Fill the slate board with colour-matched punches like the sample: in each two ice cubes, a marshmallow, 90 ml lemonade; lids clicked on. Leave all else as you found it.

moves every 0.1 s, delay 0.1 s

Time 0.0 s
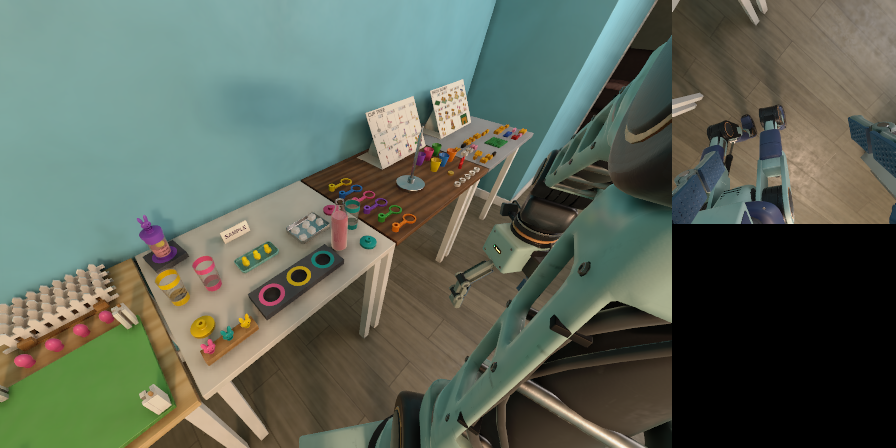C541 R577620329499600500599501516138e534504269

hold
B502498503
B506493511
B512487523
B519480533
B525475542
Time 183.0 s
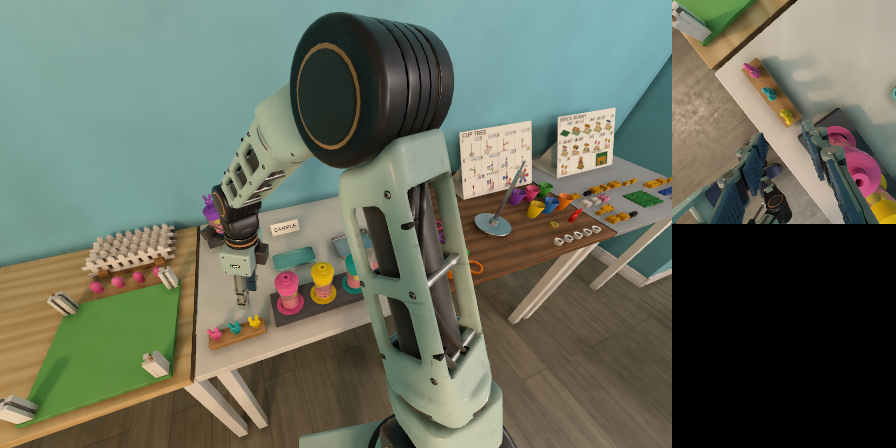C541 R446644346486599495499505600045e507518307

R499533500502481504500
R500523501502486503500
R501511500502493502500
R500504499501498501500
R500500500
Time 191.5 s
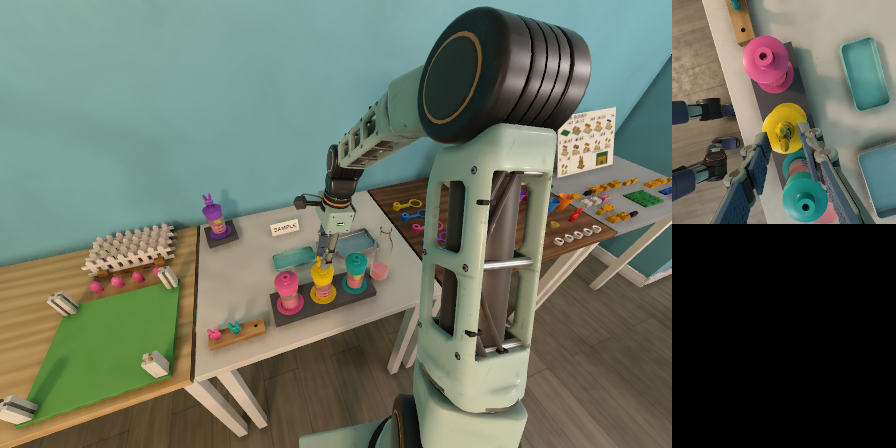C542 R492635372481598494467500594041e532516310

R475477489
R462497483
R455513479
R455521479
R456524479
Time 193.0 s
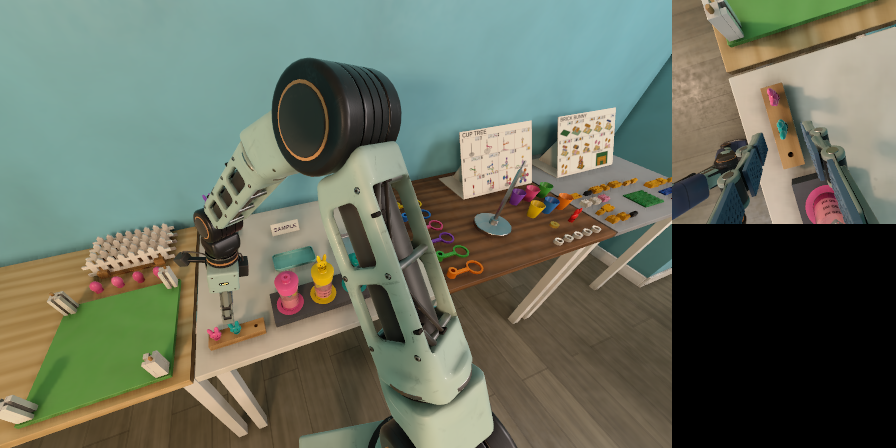C542 R430653342482598494468500595045e499525315

R480512489
R489506494
hold
hold
hold
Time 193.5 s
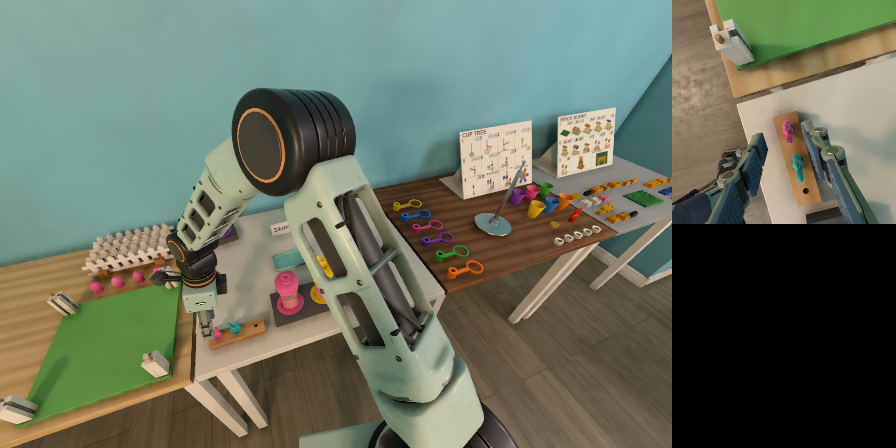C541 R420659336481598494468500595045e491530315

hold
hold
hold
R501509501499500500485
R501518502
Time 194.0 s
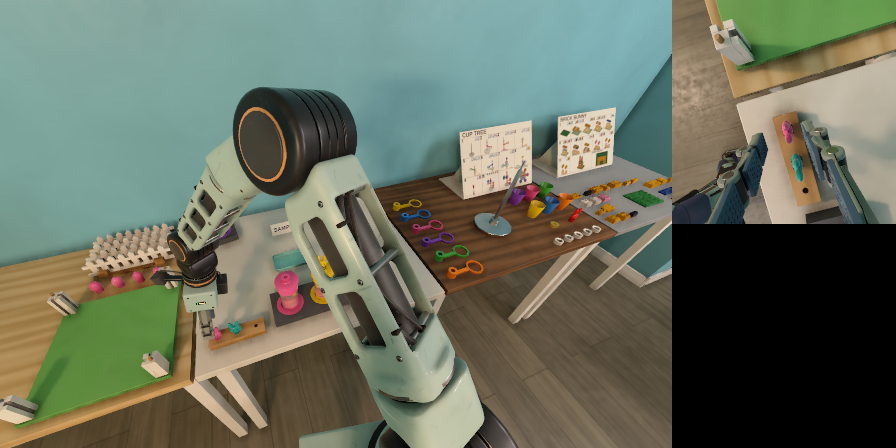C541 R421659336481598494468500595045e491530315

R501523502
R500522501
R500520500
R500517500
R500510500
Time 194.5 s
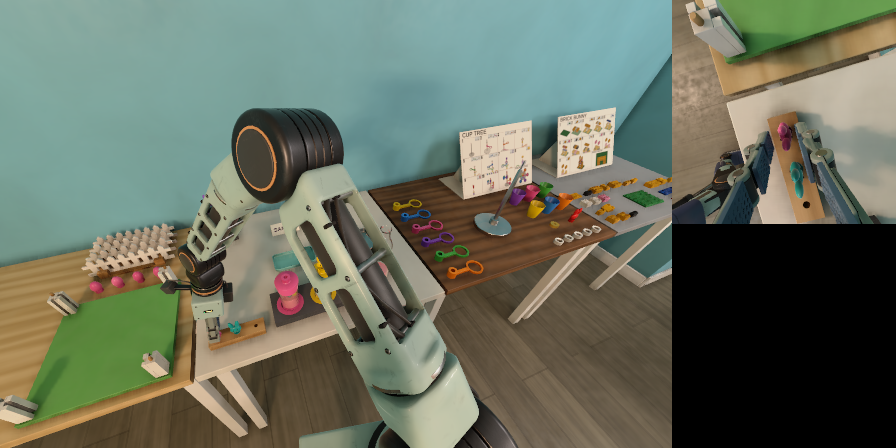C541 R421670337481598493468501595030e487536319

hold
hold
hold
R500500499500500500470
hold
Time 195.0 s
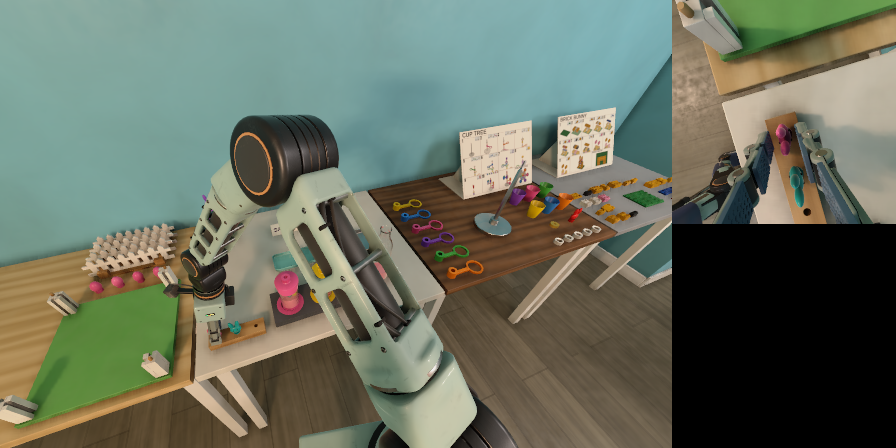C541 R421672337481598493468500595030e487537320

R500500500
hold
hold
hold
hold
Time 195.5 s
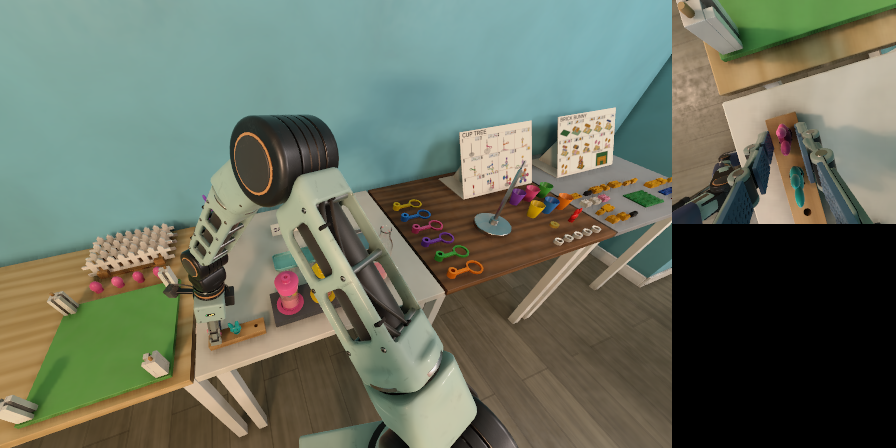C541 R421672337481598493468500595029e487537320

hold
hold
hold
hold
hold
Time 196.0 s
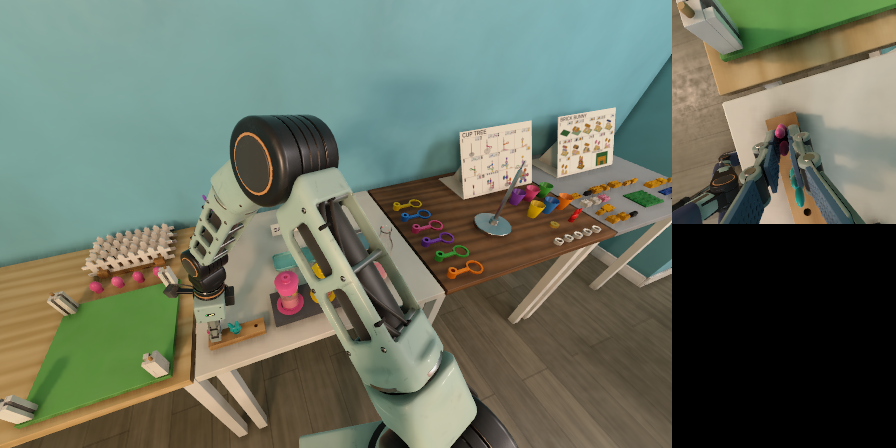C541 R421672337481598493468500595012e487537320

hold
hold
hold
R500489500
R500477500
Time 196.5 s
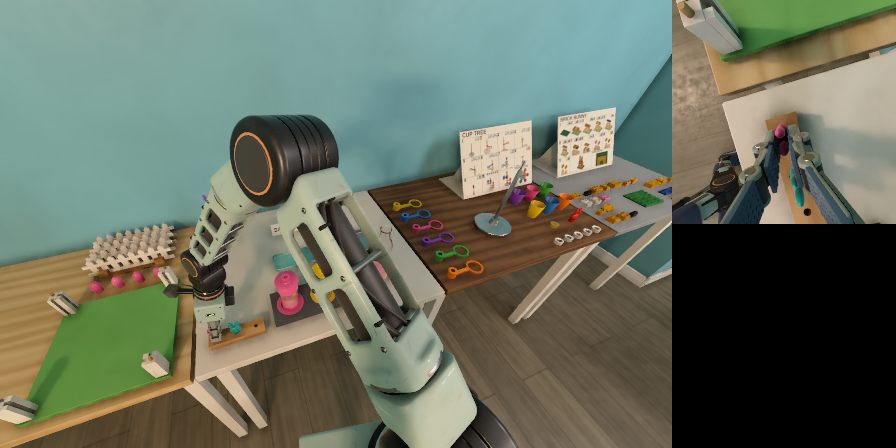C541 R421672337481598493468500595012e487537320

R500467500
R501463501
R504459503
R509458505
R517461509
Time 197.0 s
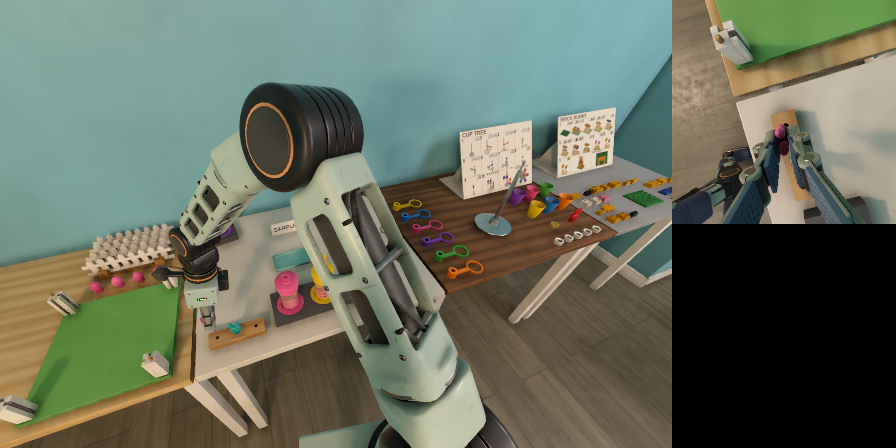C542 R422655337481598494468500595012e494528314

R523463513e523481487
R531468518
R536474520
R539479523
R541483524
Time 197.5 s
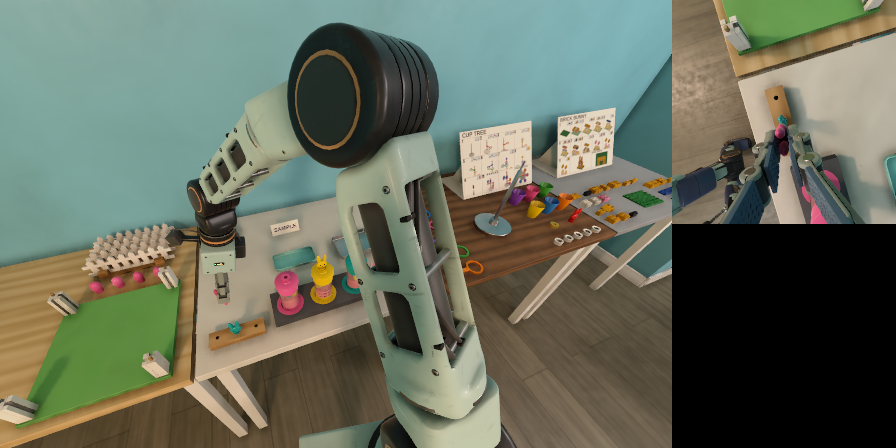C542 R438635346481598493468500595012e510517307

R543489524
R544494524
R542498524
R538500522
R528504516
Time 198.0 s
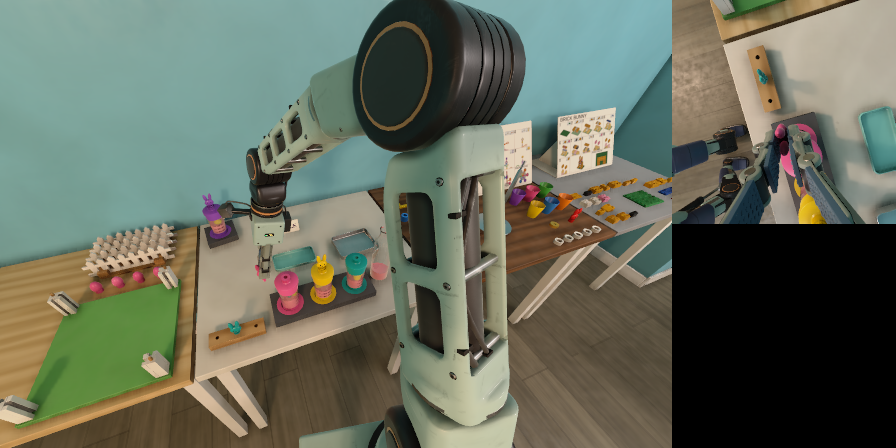C541 R458631358481598493468500595012e519515307

R519508510
R509507505501500499500
hold
hold
R500500500
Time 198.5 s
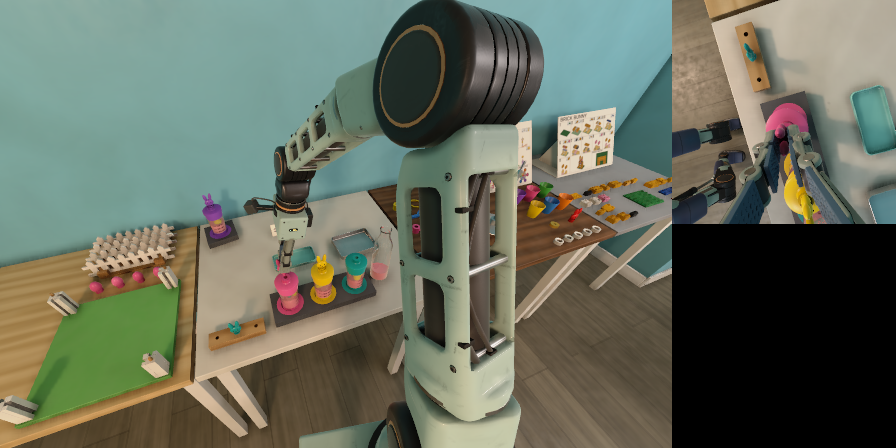C542 R467633363481598493468500595012e522516309

hold
hold
hold
hold
hold
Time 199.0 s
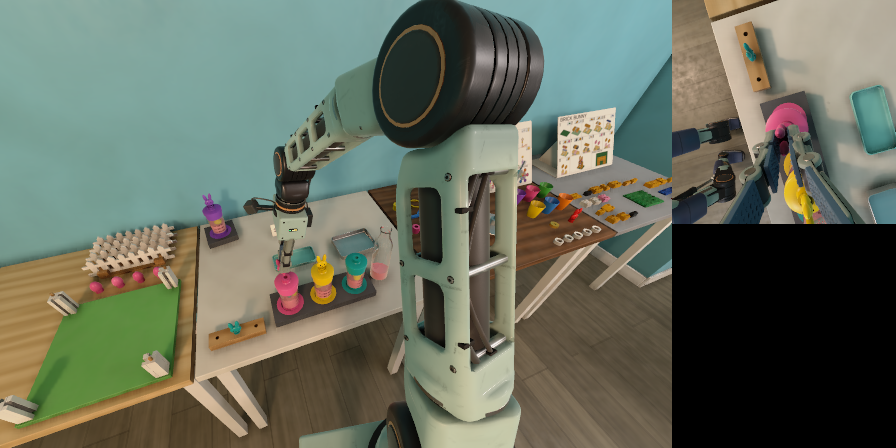C541 R467633363481598494468500595012e522516309

hold
R500504501
R501508501
R501510501
R501510500
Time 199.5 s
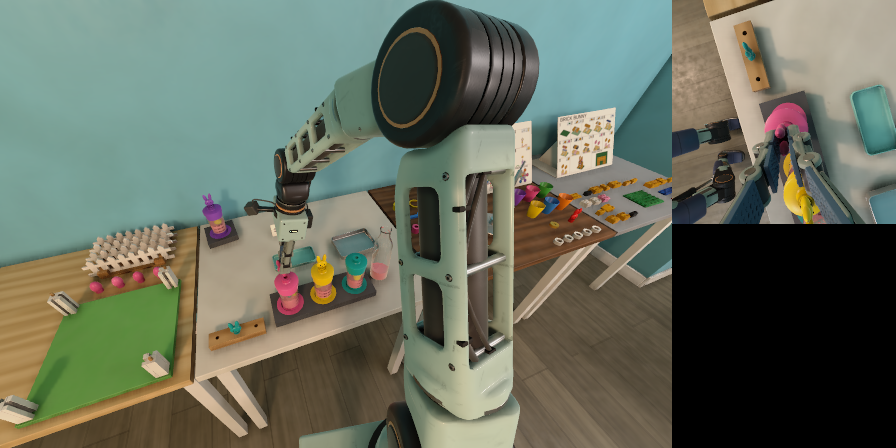C541 R467635363481598494468500595012e522516310

R500510500
R500510500
R500508500
R500505500
hold
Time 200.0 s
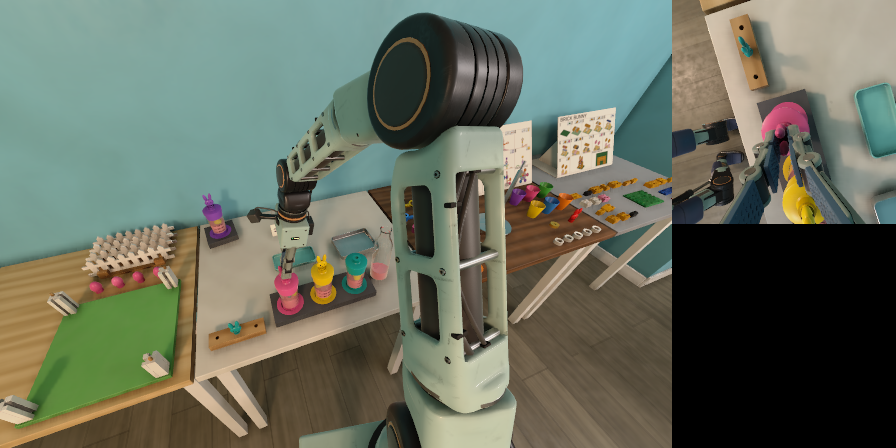C542 R467640363481598494468500595012e522518312

hold
R500501500500500500517
hold
hold
hold
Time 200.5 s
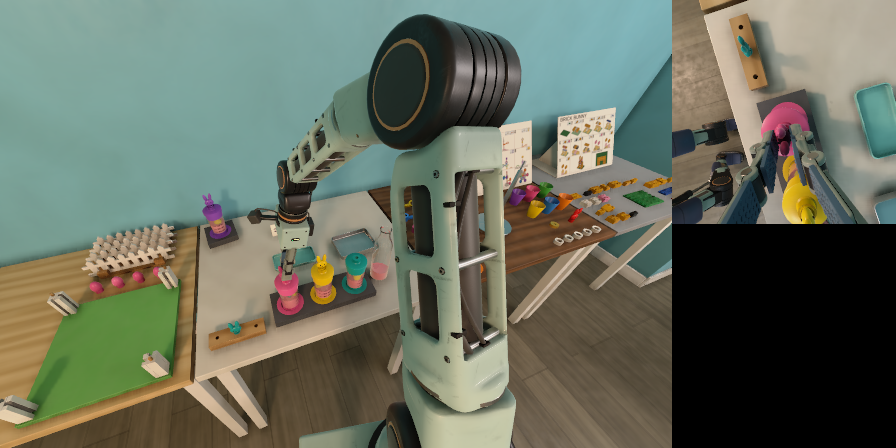C541 R467641363481598494468500595023e522518313

hold
hold
hold
hold
R500487500500500500516
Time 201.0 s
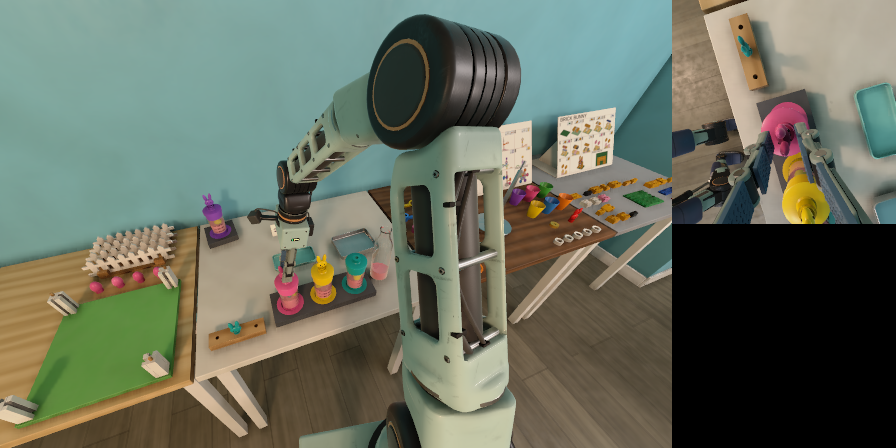C541 R467641363481598494468500595029e522518313

R499474499
R494463496
R486461491
R472468483
R461481475
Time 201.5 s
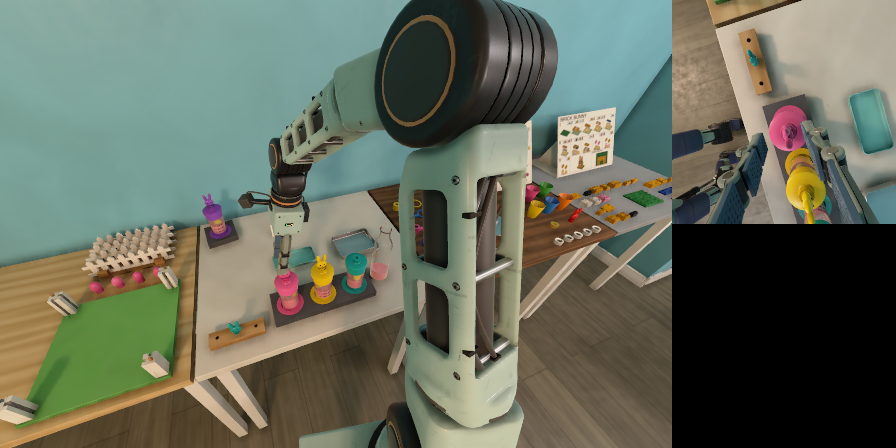C542 R465626362481598494468500595045e522513305

R455491471
R455499471
R463519476
R474540483
R482552489
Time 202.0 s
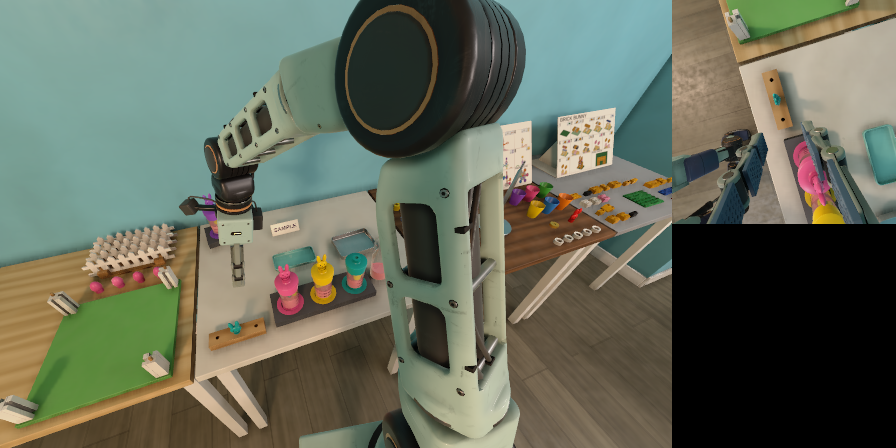C541 R443624348482598494468500595045e514513302

R485554490
R487552490
R488549491
R490540493
R493528496
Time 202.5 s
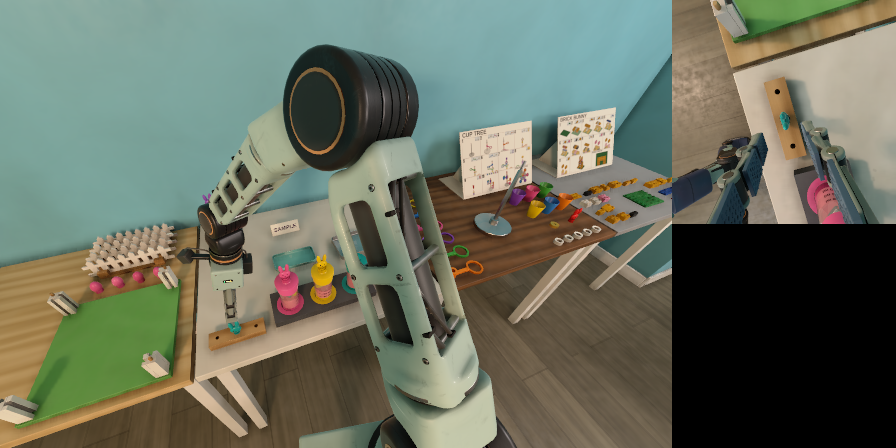C541 R435652342482598493468500595045e502524314

R497514498
hold
hold
hold
hold
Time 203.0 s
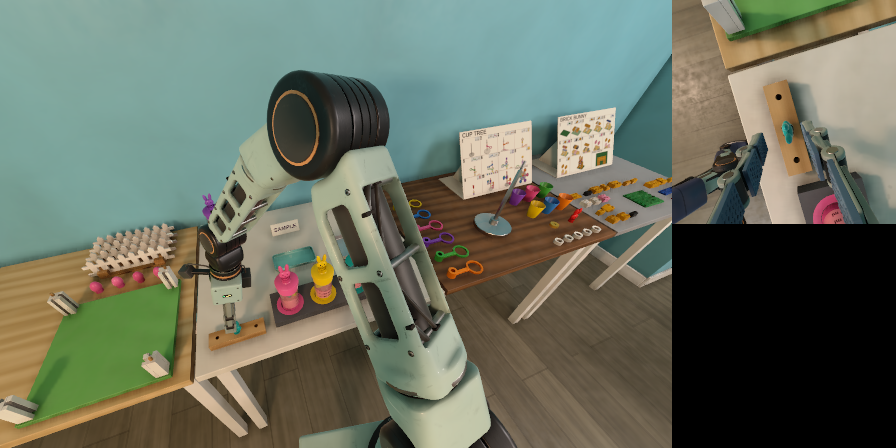C541 R433659341481598494468500595045e499527317

hold
hold
hold
R500509501500501500485
R501517502500502500500
